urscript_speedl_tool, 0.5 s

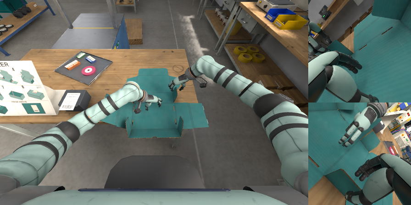R 131 520 432, 0 100 10, -100 0 -2, 33, tips 13 16 104, 18 62 105, 3 62 105. L -5 566 338, 2 100 0, -93 2 -36, 62, tips 13 -2 104, 18 -76 105, 4 -77 105. Base. Head 0 52. Camera 1402, 0 84 55, 100 0 0

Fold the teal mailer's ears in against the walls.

speedl(in_tool([-0.020, 0.001, 0.030, 0.00, 0.00, 0.00]), a=5) # right
rq_move(150) # right
set_thumb([0.000, 0.000, 0.000]) # right
set_index([0.000, 0.000, 0.000]) # right
set_middle([0.000, 0.000, 0.000]) # right
speedl(in_tool([-0.001, -0.005, 0.049, -0.03, -0.01, 0.00]), a=5) # left
rq_move(58) # left
set_thumb([0.000, 0.000, 0.000]) # left
set_index([0.000, 0.000, 0.000]) # left
set_middle([0.000, 0.000, 0.000]) # left
set_base([0.000, 0.000, 0.000])
set_head([0.00, 0.00])
